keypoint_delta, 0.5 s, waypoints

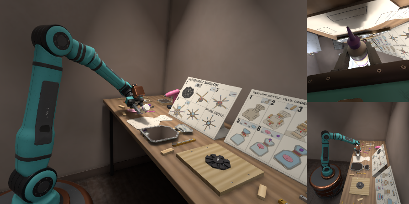R -51 340 998, 55 44 -71, 79 1 62, 39. Base. Camera 408, 1 27 96, 100 -6 0

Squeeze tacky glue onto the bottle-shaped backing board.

R516534479508499506492499494 B500500500
